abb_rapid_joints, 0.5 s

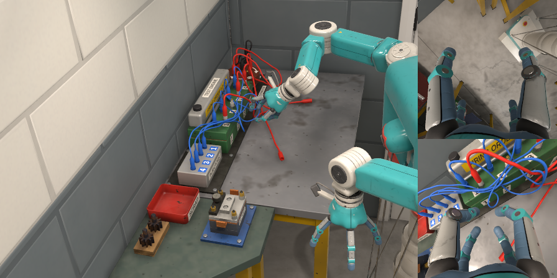R joints 72 67 -67 128 42 -95 -100, 503 -298 953, 66 -30 -69, -73 -5 -68, 39, tips 0 -27 123, 27 0 123, 0 26 123, -27 0 123. L joints 118 97 -109 132 -71 78 -39, 328 346 984, -1 -1 -100, -1 -100 1, 126, tips 0 73 123, 73 0 123, 0 -73 123, -73 0 123. Torso joints 389. Base. Camera 528 1243 1881, 8 -83 -55, -100 -4 -9
T_ROB_R: MoveAbsJ [71.8,66.9,-67.3,128.3,41.7,-95.3,-100.4], vmax, fine, tool0;
T_ROB_R: g_MoveTo 39.3;
T_ROB_R: Set_thumb [0.0,-26.6,123.3];
T_ROB_R: Set_index [26.5,0.0,123.1];
T_ROB_R: Set_middle [0.0,26.2,123.1];
T_ROB_R: Set_ring [-26.7,0.0,122.8];
T_ROB_L: MoveAbsJ [118.0,96.9,-108.7,132.4,-71.5,78.1,-38.5], vmax, fine, tool0;
T_ROB_L: g_MoveTo 126.1;
T_ROB_L: Set_thumb [0.0,72.7,123.1];
T_ROB_L: Set_index [72.8,0.0,123.1];
T_ROB_L: Set_middle [0.0,-72.8,123.1];
T_ROB_L: Set_ring [-72.8,0.0,123.1];
Set_torso [388.9];
Set_base [0.0,0.0,0.0];

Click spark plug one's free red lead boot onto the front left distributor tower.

T_ROB_R: MoveAbsJ [64.9,67.7,-56.1,119.8,73.8,-88.2,-90.0], vmax, fine, tool0;
T_ROB_R: g_MoveTo 39.2;
T_ROB_R: Set_thumb [0.0,-26.6,123.5];
T_ROB_R: Set_index [26.9,0.0,123.1];
T_ROB_R: Set_middle [0.0,26.0,123.1];
T_ROB_R: Set_ring [-26.6,0.0,122.7];
